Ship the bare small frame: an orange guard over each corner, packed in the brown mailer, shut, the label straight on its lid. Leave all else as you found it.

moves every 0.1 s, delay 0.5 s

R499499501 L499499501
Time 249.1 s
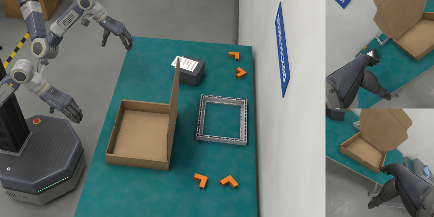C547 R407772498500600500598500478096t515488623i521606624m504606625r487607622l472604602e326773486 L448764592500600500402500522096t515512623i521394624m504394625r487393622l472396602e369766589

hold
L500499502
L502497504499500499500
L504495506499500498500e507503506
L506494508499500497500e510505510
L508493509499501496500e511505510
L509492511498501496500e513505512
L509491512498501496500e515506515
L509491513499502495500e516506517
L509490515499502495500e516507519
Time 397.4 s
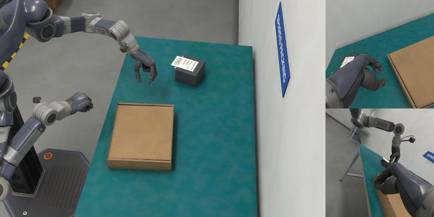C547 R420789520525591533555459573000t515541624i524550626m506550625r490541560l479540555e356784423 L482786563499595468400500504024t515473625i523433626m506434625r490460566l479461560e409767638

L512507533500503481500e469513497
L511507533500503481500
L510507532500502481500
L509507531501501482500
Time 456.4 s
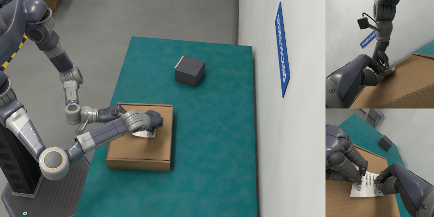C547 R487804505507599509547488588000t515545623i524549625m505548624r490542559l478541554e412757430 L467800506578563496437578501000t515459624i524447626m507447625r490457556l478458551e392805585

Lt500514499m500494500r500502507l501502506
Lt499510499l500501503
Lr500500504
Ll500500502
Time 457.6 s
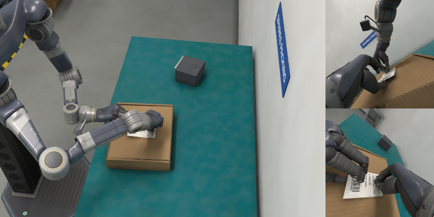C547 R488804505507599510547488587000t517546623i525549625m508548624r490543556l478541551e412757430 L464799507578563496437578501030t515478623i524433626m507434625r490460566l478460558e391805585

R495493501 L513483535504512508500
R489491501 L513486535504512508500
R479494502t502522489e491497489 L512487534504512509500
R477499502e489498488 L512489533504513509500
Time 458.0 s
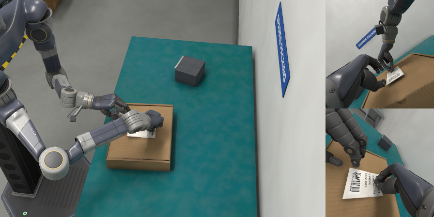C547 R488804505507599510547488587000t517546623i525549625m508548624r490543556l478541551e412757430 L460792515569571489430570512025t515474624i524433626m507434625r490460566l479461560e374807587

R483505501 L512489533503513509500
R490509501 L512490532503512509500
R495509501 L510492527503511508500
R498506500t501520490i495489495m497491495l500501500 L506493519502508506500e527490524
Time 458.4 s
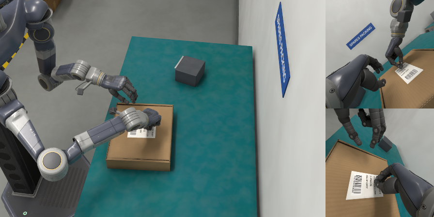C547 R484801505507599509547489588000t517546623i525549625m508548624r490543556l478541551e411757429 L466785530557580482425559528024t515473624i524433626m507434625r490460566l479461560e367807585

Rt502522489i495488495m497490494 L502496508e513494514
R498502500
R497496500i495488494
R491492500t501517492i495491496m497492496
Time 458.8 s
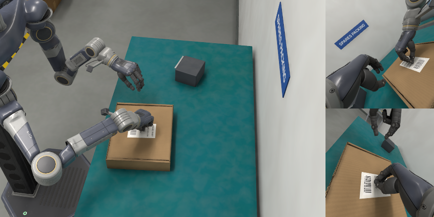C547 R478804506507599509547488588000t517546623i525549625m508548624r490543556l478541551e407757425 L472781544542588478425547546024t515473624i524433626m507434625r490460566l479461560e384806593

R480492501m497492495r500500501l501499501
R476498502t502521489i495487494m498490494
R482505501t503521489i495486494m500490494
R490508500r499500500
